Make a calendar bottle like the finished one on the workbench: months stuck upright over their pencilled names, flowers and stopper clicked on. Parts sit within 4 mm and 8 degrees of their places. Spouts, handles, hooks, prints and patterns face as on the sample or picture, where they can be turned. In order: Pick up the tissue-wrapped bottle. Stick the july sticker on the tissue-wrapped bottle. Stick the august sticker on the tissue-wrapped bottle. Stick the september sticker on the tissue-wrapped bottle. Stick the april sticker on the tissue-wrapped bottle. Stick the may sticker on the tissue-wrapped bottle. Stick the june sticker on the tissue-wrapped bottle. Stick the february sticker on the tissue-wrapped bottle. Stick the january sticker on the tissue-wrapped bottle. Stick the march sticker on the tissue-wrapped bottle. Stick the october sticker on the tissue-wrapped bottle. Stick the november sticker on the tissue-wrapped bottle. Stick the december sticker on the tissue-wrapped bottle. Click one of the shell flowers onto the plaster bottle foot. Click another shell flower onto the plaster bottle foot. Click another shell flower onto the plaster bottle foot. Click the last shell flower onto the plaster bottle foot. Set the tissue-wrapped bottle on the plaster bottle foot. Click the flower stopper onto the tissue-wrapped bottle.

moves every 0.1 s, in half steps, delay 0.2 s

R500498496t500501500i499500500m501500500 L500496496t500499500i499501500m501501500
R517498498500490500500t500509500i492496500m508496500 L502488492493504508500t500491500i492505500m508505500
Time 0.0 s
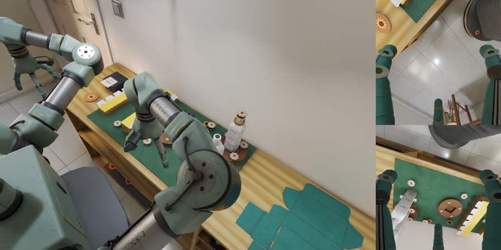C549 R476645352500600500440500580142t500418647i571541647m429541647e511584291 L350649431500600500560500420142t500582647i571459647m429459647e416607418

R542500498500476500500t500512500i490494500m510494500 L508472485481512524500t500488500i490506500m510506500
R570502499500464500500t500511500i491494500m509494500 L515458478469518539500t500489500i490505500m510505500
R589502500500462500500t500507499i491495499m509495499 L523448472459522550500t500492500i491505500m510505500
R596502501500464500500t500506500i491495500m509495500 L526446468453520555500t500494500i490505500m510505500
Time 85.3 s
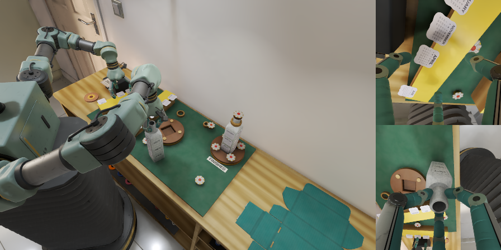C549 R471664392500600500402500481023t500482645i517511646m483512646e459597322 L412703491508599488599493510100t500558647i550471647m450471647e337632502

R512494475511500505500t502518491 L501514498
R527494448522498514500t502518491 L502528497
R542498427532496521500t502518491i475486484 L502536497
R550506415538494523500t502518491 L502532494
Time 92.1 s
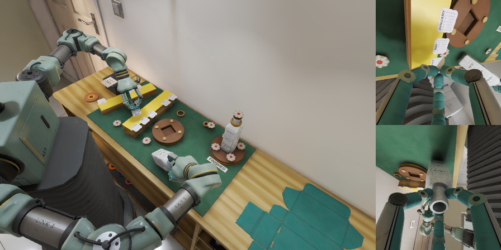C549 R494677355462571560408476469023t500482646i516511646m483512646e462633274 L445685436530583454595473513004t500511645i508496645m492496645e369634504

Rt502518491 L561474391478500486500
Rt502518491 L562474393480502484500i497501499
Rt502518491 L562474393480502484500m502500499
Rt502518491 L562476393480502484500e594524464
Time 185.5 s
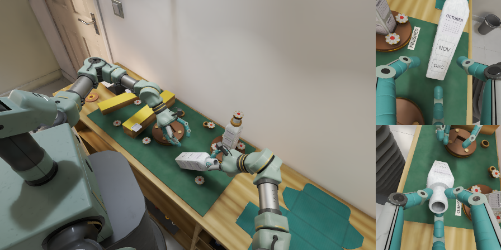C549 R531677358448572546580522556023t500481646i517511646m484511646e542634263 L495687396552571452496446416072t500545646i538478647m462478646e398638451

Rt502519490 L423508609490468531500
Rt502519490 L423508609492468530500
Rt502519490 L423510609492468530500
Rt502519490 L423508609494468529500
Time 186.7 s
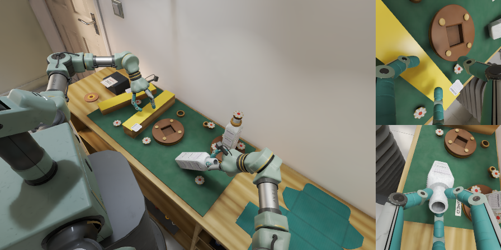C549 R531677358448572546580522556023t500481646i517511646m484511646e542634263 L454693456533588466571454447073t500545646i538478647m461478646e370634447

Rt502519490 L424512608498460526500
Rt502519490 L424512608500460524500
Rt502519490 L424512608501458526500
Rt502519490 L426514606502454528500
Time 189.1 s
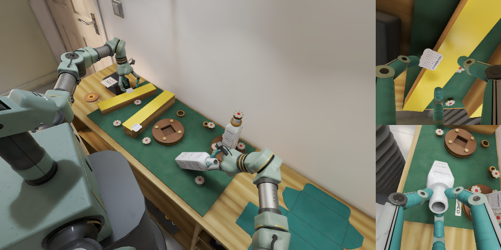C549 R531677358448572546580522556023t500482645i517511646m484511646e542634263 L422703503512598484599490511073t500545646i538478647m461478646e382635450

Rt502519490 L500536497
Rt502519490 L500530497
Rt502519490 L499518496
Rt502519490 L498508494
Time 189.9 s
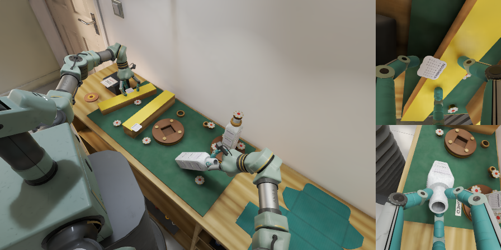C549 R531677358448572546580522556023t500482645i517511646m484511646e542634263 L422711502512598483599490510073t500545646i538478647m462478646e383638450

Rt502519490 Lt500496500i495503499m505502500
Rt502519490 L500498497i496503500m506503500
Rt502519490 Lt500497500i496502500
Rt502519490 L499498496t500497500i497502500m506503500
Rt502519490 L500496497t500496500i497502500
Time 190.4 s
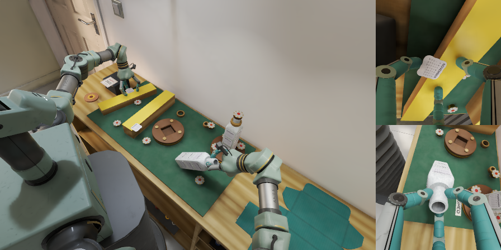C549 R531677358448572546580522556023t500482645i517511646m484511646e542634263 L422710502512598483599490510065t500541646i534481646m464479646e384638450

Rt502519490 L499492498503500500500i497501500m506503500
Rt502519490 L499490498t500496499i497501499
Rt502519489 L497488500503500500500t500496499i497502499m505502499
Rt502519490 L496486498503500500500i497502500m503502500
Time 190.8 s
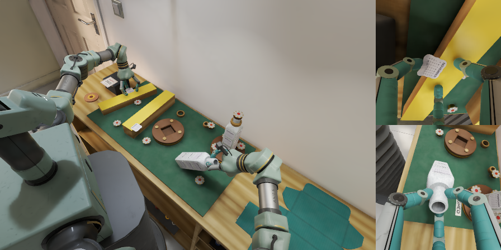C549 R531677358448572546580522556023t500482645i517511646m484511646e542634263 L422710502511598484599490510056t500537646i530483646m469482646e383637450

Rt502519490 L497488500504500502500t500499501i500500501m501501501
Rt502519490 L496492501t500500501i500500501m500500501
Rt502519490 Lt500498500i497502499m503502499
Rt502519490 L496498501501500502500t500497499i496502499m504502499
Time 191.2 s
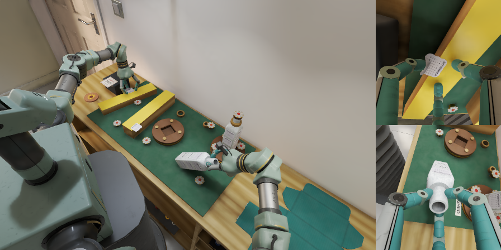C549 R531677358448572546580522556023t500482645i517511646m484511646e542634263 L422709503511598485599491510050t500534646i528484646m472484646e382637450

Rt502519490 L496498501504500502500t500495500i497502500m504502500
Rt502519490 L495498503t500493501i498501501
Rt502519490 Lt500497501i498501501m503502501
Rt502519490 L497498502501500502500t500495500i497502500m503502500
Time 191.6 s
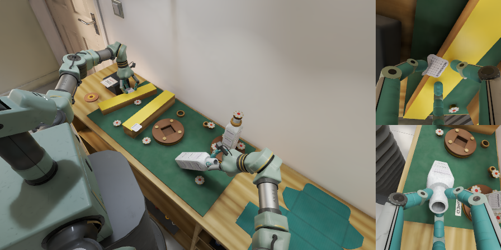C549 R531677358448572546580522556023t500482645i517511646m484511646e542634263 L421709504509599487599492510042t500530646i525486646m475486646e382637450

Rt502519490 L496498501501500502500t500494500i496502500m504502500
Rt502519490 L494498502502500503500i496502500m504502500
Rt502519490 L494496502t500495500i496502500m504502500
Rt502519490 L494496502504500502500t500495500i496502500m504502500
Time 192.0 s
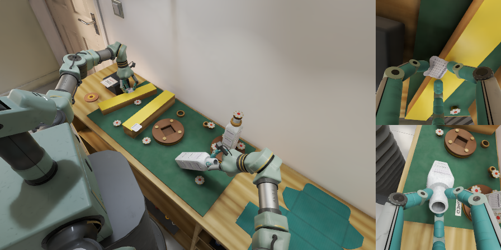C549 R531677358448572546580522556023t500482645i517511646m484511646e542634263 L421709505509599488599493510032t500523647i522487646m479488646e383637450

Rt502519490m523487486 L496496501t500495500i496502500m504502500
Rt502519490 L496496501503500500500t500495500i496502500m504502500
Rt502519490 L496494501503500500500t500495500i496502500m504503500
Rt502519490i476485485 L497494500504500502500t500497500i495502500m504503500
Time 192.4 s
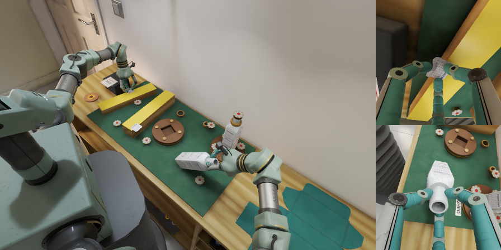C549 R531677358448572546580522556023t500482645i516511646m483511646e542634263 L420709505507599489599494509022t500517647i518490647m484490647e383637450

Rt502519490 Li495502500
Rt502519490 Lt500498499i498501499m502501499
Rt502519490 Lt500496498i497502498m503502498
Rt502519490 Lt500497500i497502500m503501500
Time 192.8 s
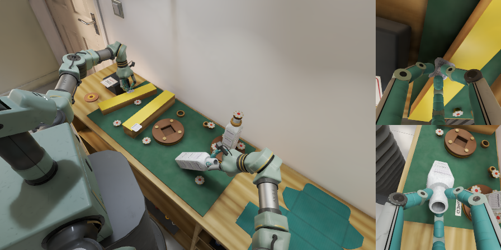C549 R531677358448572546580522556023t500482645i516511646m483511646e542634263 L419709506506599491599494510012t500513647i513492647m488493647e382637450

Rt502519490i477485485 Lt500497501i497502501m503501501
Rt502519490 Lt500497501i497501501m502501501
Rt502519490 Lt500496500i495502500m504502500
Rt502519490 Lt500495500i495503500m504503500
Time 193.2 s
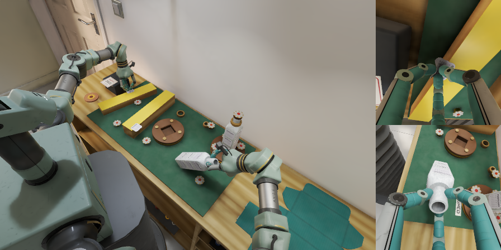C549 R531677358448572546580522556023t500482645i516511646m483511646e542634263 L419709506506599491599494509006t500509647i511494647m491494647e382637450

Rt502519490i476485485 Lt500498500i499500500m504503500
Rt502519490 Lt500497499i496502498m502502499
Rt502519490 Lt500496497i494504496m504503497
Rt502519490i477485485
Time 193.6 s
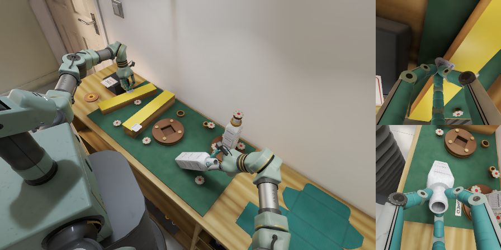C549 R531677358448572546580522556023t500482645i516511646m483511646e542634263 L420709506506599491599494509001t500507648i509495648m493496648e382636450

Rt502519490 L499490498t500495498i493504497m505503497
Rt502519490 L499480498
Rt502519490 L498466497
Rt502519490 L500454493
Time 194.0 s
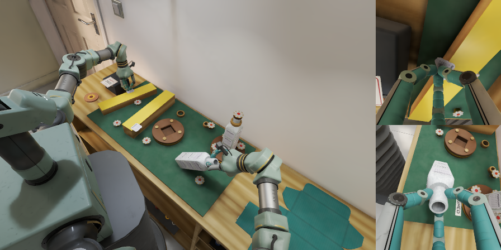C549 R531677358448572546580522556023t500482645i516511646m483511646e542634263 L419709506506599491599494509000t500507647i508495647m493496647e382636450

Rt502519490 L507436483497498495500
Rt502519490 L517422468490496490500
Rt502519490 L534426441484496484500
Rt502519490 L552442417481496479500
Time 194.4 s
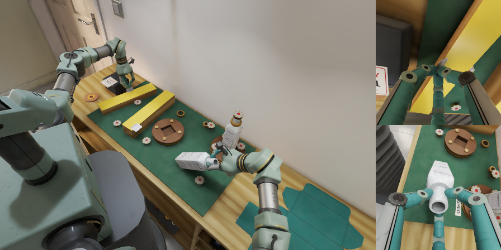C549 R531677358448572546580522556023t500482645i516511646m483511646e542634263 L420700505508599490599493510000t500507647i508495647m493496647e379633450

Rt502519490 L563462399481496479500
Rt502519490 L569472393481496479500
Rt502519490 L570478392480496482500
Rt502519490 L570482392480496482500
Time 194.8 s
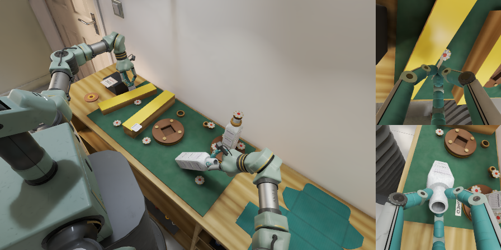C549 R531677358448572546580522556023t500482645i516511646m483511646e542634263 L430691491520596480598483514000t500507647i508495647m493496647e372632448

Rt502519490m524488487 L572484390483496483500
Rt502519490 L569486390483496483500
Rt502519490 L571486389483496483500
Rt502519490i476485484 L569488390483496483500
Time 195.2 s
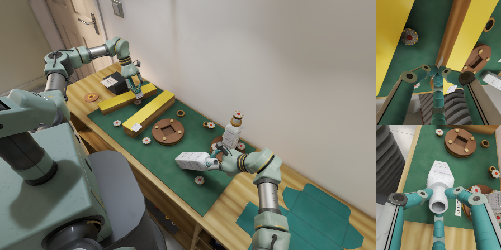C549 R531677358448572546580522556023t500482645i516511646m483511646e542634263 L443688471530591470595475518000t500507647i508495647m493496647e368633447

Rt502519490 L570490392484496484500
Rt502519490m524487486 L570490392484496484500
Rt502519490i477485485 L572490390482498486500e523500508
Rt502519490 L571490389482498486500e527502510
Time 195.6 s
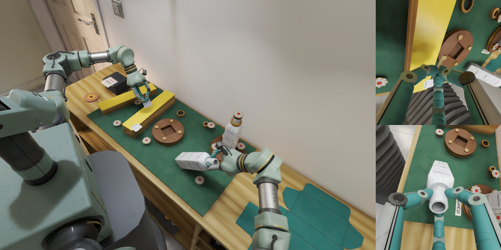C549 R531677358448572546580522556023t500482645i516511646m483511646e542634263 L456686452539584462592468524000t500507647i508495647m493496647e368634447

Rt502519490i476485484 L572490390484498484500e534504510
Rt502519490 L569492390484496484500e537508511
Rt502519490i477485485 L572490390483496483500e544510510
Rt502519490 L570490392483498483500e550510511
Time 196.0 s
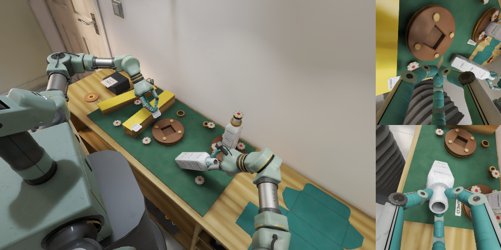C549 R531677358448572546580522556023t500482645i516511646m483511646e542634263 L469685433547576455588462528000t500507647i508495647m493496647e373634448

Rt502519490i476485484 L570492392483498483500e560512512
Rt502519490 L570494392481498484500
Rt502519490 L572494390481496484500
Rt502519490i477485485m524488486 L572494390481496484500
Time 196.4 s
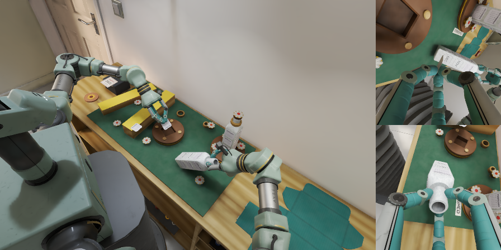C549 R531677358448572546580522556023t500482645i516511646m483511646e542634263 L482684413555566448584457534000t500507647i508495647m493496647e382636450

Rt502519490 L570494392480496482500
Rt502519490i476485484 L569498393479498481500
Rt502519490 L562502405479498481500
Rt502519490 L553506423480498482500
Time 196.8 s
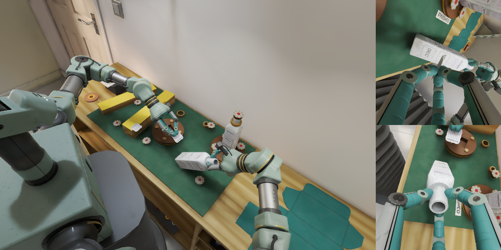C549 R531677358448572546580522556023t500482645i516511646m483511646e542634263 L496683394562554442579454541000t500507647i508495647m493496647e395641451

Rt502519490i477485485 L533504452
Rt502519490 L514500478494498495500
Rt502519490
Rt502519490i476485484 L498498497
